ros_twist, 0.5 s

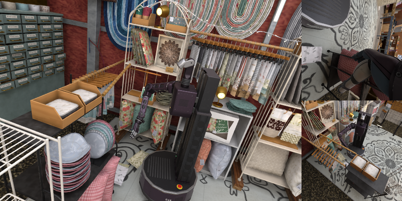R 407 -85 494, 65 9 -75, -38 90 -22, 81, tips 13 -10 103, 18 89 104, 3 90 105, -11 90 102, -24 88 86. Camera 292 1326 1511, -1 -91 -42, -99 -6 16

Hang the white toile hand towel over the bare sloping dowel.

twist: {linear: {x: 0.000, y: 0.001, z: -0.084}, angular: {x: 0.00, y: 0.00, z: 0.00}}
gripper: {position: 0.081}
thumb: {thumb_x: 0.000, thumb_y: 0.000, thumb_z: 0.000}
index: {index_x: 0.000, index_y: 0.000, index_z: 0.000}
middle: {middle_x: 0.000, middle_y: 0.000, middle_z: 0.000}
ring: {ring_x: 0.000, ring_y: 0.000, ring_z: 0.000}
little: {little_x: 0.000, little_y: 0.000, little_z: 0.000}
